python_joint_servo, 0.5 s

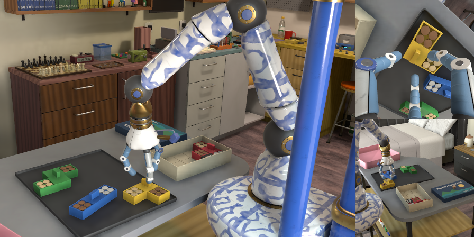R joints -45 17 -7 119 -5 48 -51, 364 210 933, 1 -13 -99, -3 99 -13, 56, tips 0 -36 147, 31 18 147, -31 18 147. Torso joints 518. Base. Camera -387 919 1468, 63 -70 -34, -73 -68 5
arm.servo_j([-0.784, 0.302, -0.127, 2.070, -0.089, 0.844, -0.882])
arm.gripper.move(0.056)
arm.move_thumb(0.000, -0.036, 0.147)
arm.move_index(0.031, 0.018, 0.147)
arm.move_middle(-0.031, 0.018, 0.147)
torso.move(0.518)
base.move(0.000, 0.000, 0.000)

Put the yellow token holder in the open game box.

arm.servo_j([-0.782, 0.321, -0.122, 2.079, -0.085, 0.814, -0.885])
arm.gripper.move(0.054)
arm.move_thumb(0.000, -0.033, 0.147)
arm.move_index(0.028, 0.016, 0.147)
arm.move_middle(-0.029, 0.017, 0.147)
